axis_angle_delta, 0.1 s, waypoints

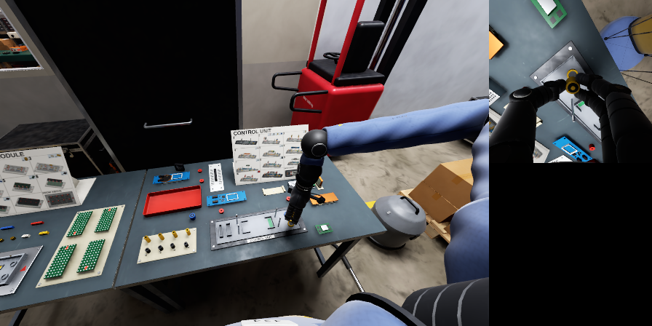R 500 -315 85, -3 2 -100, -74 67 4, 13, tips 0 -18 176, 15 18 178, -15 17 178. Base. Head -12 43. Camera 136 -25 777, 72 -14 -68, -20 -98 0

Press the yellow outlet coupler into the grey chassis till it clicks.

position: -0.4 -0.2 -2.2; rotation: 0.11 -0.13 0.99 1.0; gripper: 0.0; thumb: 0.0 2.2 -1.0; index: 0.0 -1.9 -0.8; middle: 0.0 -1.8 -0.7
base: 0.0 0.0 0.0
head: -0.1 0.0
